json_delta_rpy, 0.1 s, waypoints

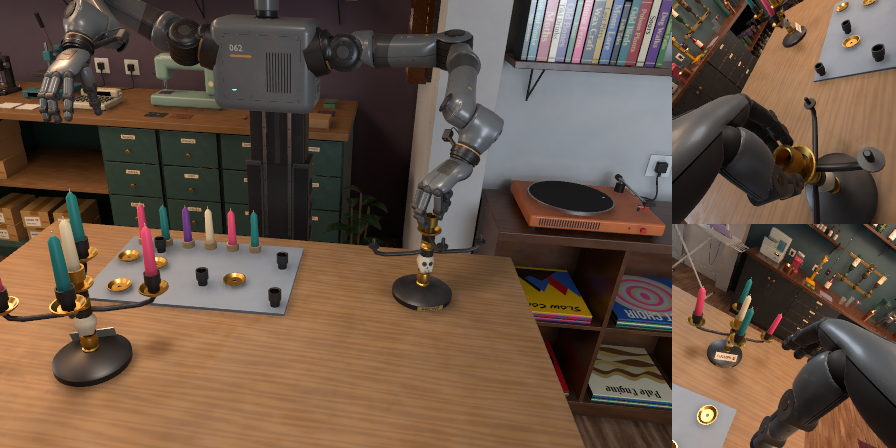R 521 -298 1255, 15 13 -98, 99 -8 14, 96, tips 17 -13 122, 29 106 123, 6 107 125, -18 107 121. L 502 464 1064, 0 0 -100, -68 73 0, 33, tips 17 -21 123, 26 -70 125, 6 -70 125, -13 -42 57. Camera 1569 350 1557, -89 -8 -44, -11 99 3

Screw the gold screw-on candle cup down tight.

{"right": {"position": {"x": 0.3, "y": -1.7, "z": 0.1}, "rotation": {"roll": 0.0, "pitch": 0.0, "yaw": -0.1}}, "left": {"position": {"x": 1.7, "y": 0.1, "z": -1.7}, "rotation": {"roll": 0.1, "pitch": 0.0, "yaw": 35.2}, "thumb": {"thumb_x": -0.9, "thumb_y": -1.0, "thumb_z": 0.0}, "index": {"index_x": 0.0, "index_y": -1.6, "index_z": 0.0}, "middle": {"middle_x": 0.0, "middle_y": -1.5, "middle_z": 0.0}, "ring": {"ring_x": 0.2, "ring_y": 2.0, "ring_z": 8.3}}}
